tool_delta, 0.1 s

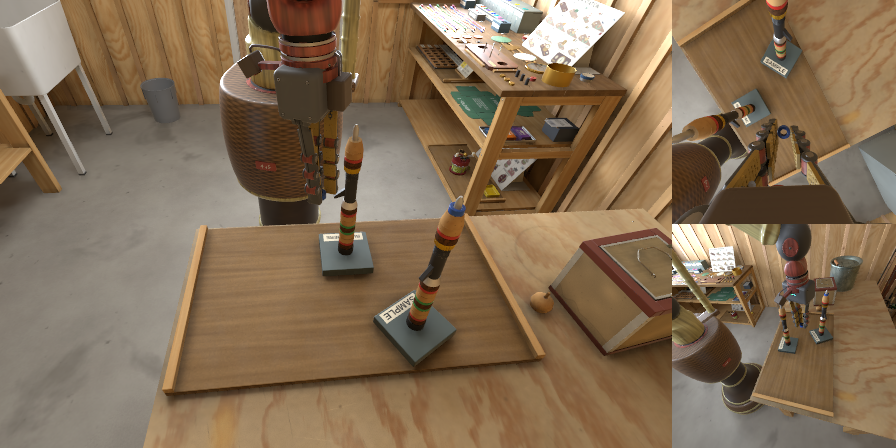R -12 325 420, 7 100 -3, -35 0 -94, 19. Camera 622, 3 69 72, 100 -4 0

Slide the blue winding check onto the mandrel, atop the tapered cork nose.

R509465463501500500496
